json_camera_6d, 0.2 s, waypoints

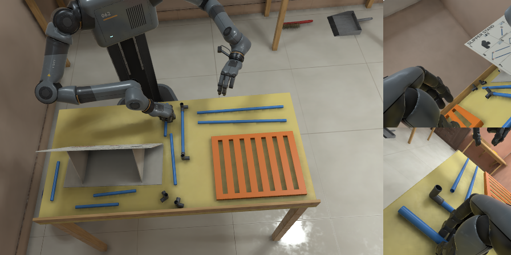R -115 -42 1486, 8 50 86, 100 -8 -4, 6, tips 17 32 124, 24 55 125, 6 54 125, -14 42 56. L 136 -159 1383, -17 91 37, 29 -31 90, 32, tips 17 -22 124, 26 -71 125, 6 -70 125, -13 -40 67. Base. Camera 2051, -6 -50 -86
{"right": {"position": [-0.115, -0.042, 1.486], "rotation": [-0.051, -0.863, 0.502, 0.996, -0.083, -0.043], "gripper": 0.006, "thumb": [0.017, 0.032, 0.124], "index": [0.024, 0.055, 0.125], "middle": [0.006, 0.054, 0.125], "ring": [-0.014, 0.042, 0.056]}, "left": {"position": [0.136, -0.159, 1.383], "rotation": [-0.941, -0.258, 0.217, 0.294, -0.312, 0.903], "gripper": 0.032, "thumb": [0.017, -0.022, 0.124], "index": [0.026, -0.071, 0.125], "middle": [0.006, -0.070, 0.125], "ring": [-0.013, -0.040, 0.067]}, "base": [0.000, 0.000, 0.000]}

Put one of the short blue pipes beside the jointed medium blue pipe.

{"right": {"position": [-0.115, -0.041, 1.486], "rotation": [-0.050, -0.864, 0.501, 0.996, -0.083, -0.043], "gripper": 0.000, "thumb": [0.018, 0.043, 0.121], "index": [0.024, 0.050, 0.123], "middle": [0.006, 0.049, 0.122], "ring": [-0.013, 0.042, 0.056]}, "left": {"position": [0.136, -0.159, 1.383], "rotation": [-0.941, -0.258, 0.217, 0.294, -0.312, 0.903], "gripper": 0.032, "thumb": [0.017, -0.022, 0.124], "index": [0.026, -0.071, 0.125], "middle": [0.006, -0.070, 0.125], "ring": [-0.013, -0.040, 0.067]}, "base": [0.000, 0.000, 0.000]}
